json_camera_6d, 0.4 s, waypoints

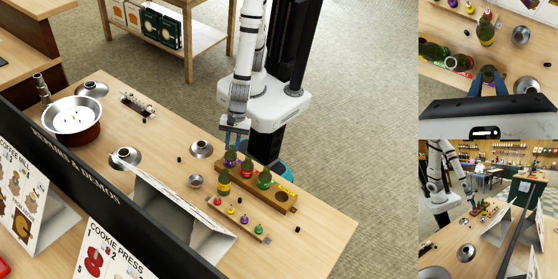R 85 30 1309, -10 88 46, -97 -18 14, 24. Camera 1086, 2 -70 -72
{"arm": {"position": [0.085, 0.030, 1.309], "rotation": [-0.210, 0.431, -0.877, -0.973, -0.184, 0.143], "gripper": 0.024}}

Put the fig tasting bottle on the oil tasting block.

{"arm": {"position": [0.085, 0.030, 1.309], "rotation": [-0.210, 0.432, -0.877, -0.973, -0.184, 0.142], "gripper": 0.040}}
